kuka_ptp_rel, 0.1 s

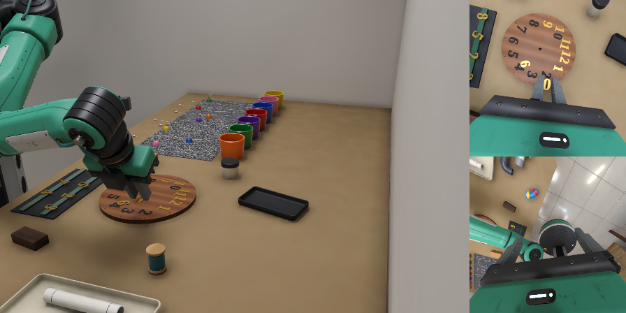R joints 110 9 -88 80 -72 98 -107, 576 49 309, 0 0 -100, 0 -100 0, 110. L joints 61 -15 51 72 95 113 95, 612 439 63, -43 27 -86, 53 85 -1, 15. Torso joints 545. Camera 1361 410 444, -88 25 -39, 28 96 -1

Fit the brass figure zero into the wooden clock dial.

L: PTP_REL {A1 1.36, A2 0.39, A3 2.80, A4 -0.34, A5 -1.39, A6 -0.17, A7 2.93}
L: GRIP(12.1)
